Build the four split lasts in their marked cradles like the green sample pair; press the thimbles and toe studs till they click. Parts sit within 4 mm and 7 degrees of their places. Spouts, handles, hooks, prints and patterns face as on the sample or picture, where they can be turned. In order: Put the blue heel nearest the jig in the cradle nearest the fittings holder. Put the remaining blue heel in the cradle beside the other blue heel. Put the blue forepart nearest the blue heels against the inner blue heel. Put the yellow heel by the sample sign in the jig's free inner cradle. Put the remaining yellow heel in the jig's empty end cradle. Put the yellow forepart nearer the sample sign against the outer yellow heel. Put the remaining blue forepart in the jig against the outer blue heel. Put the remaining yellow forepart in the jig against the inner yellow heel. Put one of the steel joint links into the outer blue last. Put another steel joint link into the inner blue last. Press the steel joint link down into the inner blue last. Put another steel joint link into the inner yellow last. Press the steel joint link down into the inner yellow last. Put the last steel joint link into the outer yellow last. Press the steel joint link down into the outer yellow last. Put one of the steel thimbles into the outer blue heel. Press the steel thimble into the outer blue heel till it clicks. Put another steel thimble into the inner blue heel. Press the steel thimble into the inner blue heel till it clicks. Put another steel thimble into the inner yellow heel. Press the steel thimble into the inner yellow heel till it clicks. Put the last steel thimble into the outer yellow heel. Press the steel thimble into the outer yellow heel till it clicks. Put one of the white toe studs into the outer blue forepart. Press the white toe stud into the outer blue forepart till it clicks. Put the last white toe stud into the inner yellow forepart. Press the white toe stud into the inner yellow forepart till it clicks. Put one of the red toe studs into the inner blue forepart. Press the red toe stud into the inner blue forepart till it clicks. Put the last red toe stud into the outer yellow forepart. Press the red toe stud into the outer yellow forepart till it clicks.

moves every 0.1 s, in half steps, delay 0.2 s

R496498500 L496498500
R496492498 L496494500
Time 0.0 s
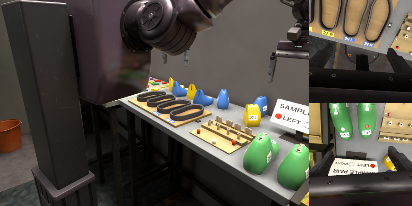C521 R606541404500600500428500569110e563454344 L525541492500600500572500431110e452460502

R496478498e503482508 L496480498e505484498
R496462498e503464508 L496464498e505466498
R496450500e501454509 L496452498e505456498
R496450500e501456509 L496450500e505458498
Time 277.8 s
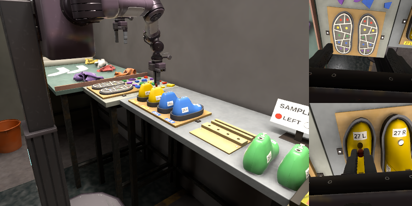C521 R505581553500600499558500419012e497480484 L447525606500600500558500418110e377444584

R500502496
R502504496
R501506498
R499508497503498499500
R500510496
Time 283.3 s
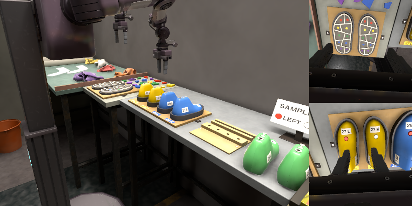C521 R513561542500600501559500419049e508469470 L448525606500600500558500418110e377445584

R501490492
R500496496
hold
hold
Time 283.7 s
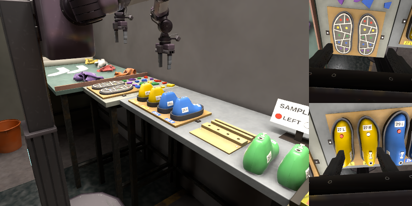C521 R516554539500600501559500419072e509462467 L447525606500600500558500418110e377444584

hold
hold
hold
hold
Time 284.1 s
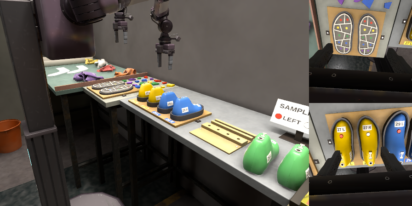C521 R516554539500600500559500419080e509462467 L447525606500600500558500419110e377444584

hold
hold
R499500497
hold
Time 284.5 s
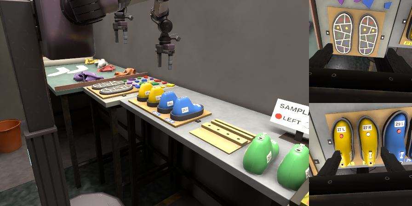C521 R516554539500600500559500419080e509463467 L447525606500600500558500419110e377444584

hold
hold
hold
hold
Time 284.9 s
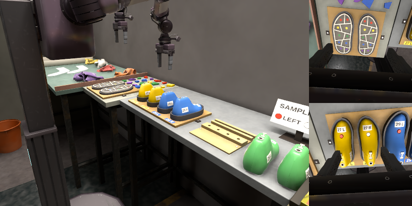C521 R516554539500600500559500419080e509463467 L447525606500600500558500419110e377444584

done
